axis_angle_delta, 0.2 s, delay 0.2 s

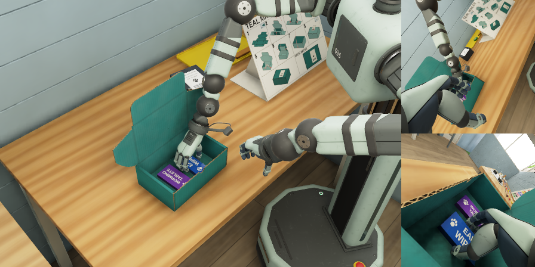R 559 -15 15, -2 0 -100, 81 59 -1, 42, tips 13 8 105, 18 62 105, 4 62 105, -11 61 102. L 415 174 197, 1 -4 -100, -26 96 -4, 55, tips 12 -6 104, 18 -73 105, 3 -73 105, -10 -73 102. Base. Camera 711 843 1010, -15 -70 -70, -98 21 0

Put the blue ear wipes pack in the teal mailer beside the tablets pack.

right position: 0.1 0.1 0.2; gripper: 4.6; thumb: 0.0 -0.3 0.0; index: -0.1 0.2 0.0; middle: 0.0 0.2 0.1; ring: 0.0 0.2 0.0
left position: 0.0 0.0 0.0; gripper: 5.5; thumb: 0.0 0.0 0.0; index: 0.0 0.0 0.0; middle: 0.0 0.0 0.0; ring: 0.0 0.0 0.0
base: 0.0 0.0 0.0
